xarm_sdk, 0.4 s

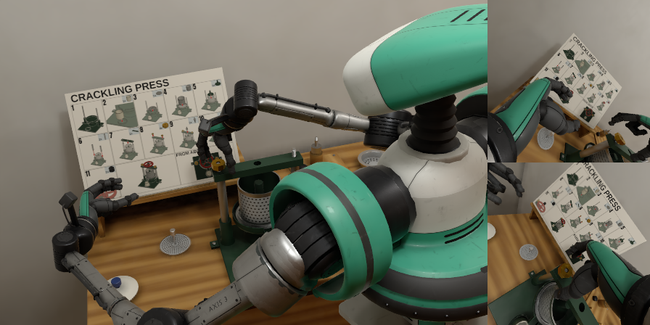R 541 105 263, 0 -1 -100, 98 19 0, 81, tips 15 -1 125, 24 95 126, 6 95 126, -10 41 64, -22 40 57. L 589 330 251, 16 -98 -14, -99 -17 0, 53, tips 14 -13 125, 23 -80 126, 6 -81 126, -10 -40 66, -21 -39 60. Base. Camera -428 589 977, 72 -41 -56, -54 -84 -7
right.set_servo_cartesian([540.6, 105.4, 262.7, -179.8, 0.8, 100.7])
right.set_gripper_position(721)
right.move_thumb(15.4, -1.4, 124.6)
right.move_index(24.2, 95.2, 125.6)
right.move_middle(6.2, 94.8, 125.8)
right.move_ring(-10.1, 40.5, 63.7)
right.move_little(-21.7, 39.9, 56.5)
left.set_servo_cartesian([589.2, 329.7, 250.9, -179.6, -81.9, -80.8])
left.set_gripper_position(465)
left.move_thumb(14.4, -12.8, 124.6)
left.move_index(23.5, -80.2, 125.9)
left.move_middle(6.4, -80.6, 125.7)
left.move_ring(-9.8, -40.4, 66.2)
left.move_little(-21.0, -38.7, 59.7)
base.move(0.0, 0.0, 0.0)

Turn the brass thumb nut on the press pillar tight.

right.set_servo_cartesian([542.9, 107.1, 262.4, -179.8, 0.8, 102.2])
right.set_gripper_position(746)
right.move_thumb(15.4, -3.0, 124.6)
right.move_index(24.1, 96.6, 125.4)
right.move_middle(6.1, 96.3, 125.7)
right.move_ring(-9.8, 40.2, 65.3)
right.move_little(-21.3, 39.9, 58.9)
left.set_servo_cartesian([589.2, 329.5, 250.9, -179.3, -81.9, -81.1])
left.set_gripper_position(469)
left.move_thumb(14.5, -12.9, 124.6)
left.move_index(23.5, -80.4, 125.9)
left.move_ring(-9.9, -40.6, 65.8)
left.move_little(-20.7, -38.6, 59.7)
